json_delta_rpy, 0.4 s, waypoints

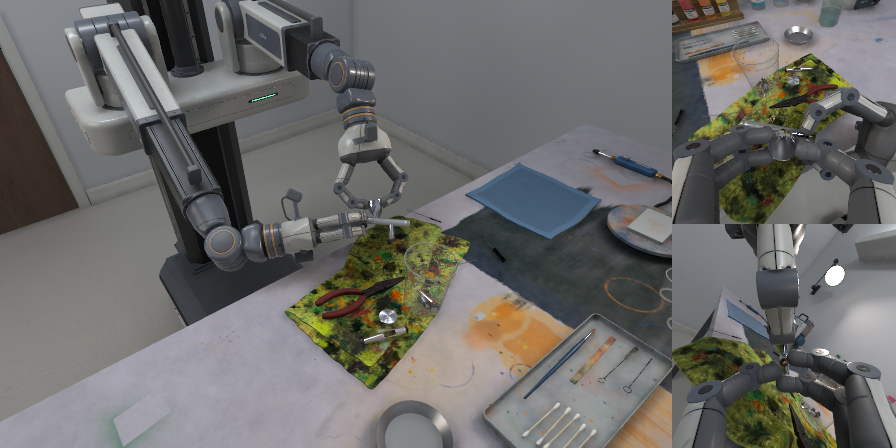R 696 25 76, 46 89 8, 62 -38 68, 0, tips 0 -10 131, 12 11 133, -12 -1 127. L 690 49 94, 64 -29 -72, -45 -89 -5, 18, tips 0 18 128, 12 -18 131, -12 -17 131. Camera 1149 -351 543, -65 44 -62, 59 81 -3

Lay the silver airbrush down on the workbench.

{"right": {"position": {"x": 0.2, "y": 0.5, "z": -0.3}, "grip": 0.05, "thumb": {"thumb_x": 0.0, "thumb_y": -4.9, "thumb_z": 0.0}, "index": {"index_x": 0.0, "index_y": 5.0, "index_z": 0.0}, "middle": {"middle_x": 0.0, "middle_y": 5.2, "middle_z": 0.3}}, "left": {"position": {"x": -0.4, "y": -0.1, "z": 0.3}, "rotation": {"roll": -0.1, "pitch": 0.0, "yaw": 0.0}, "grip": 0.03, "thumb": {"thumb_x": 0.0, "thumb_y": -17.2, "thumb_z": -10.2}, "index": {"index_x": 0.0, "index_y": 17.2, "index_z": -9.1}, "middle": {"middle_x": 0.0, "middle_y": 16.2, "middle_z": -8.6}}}
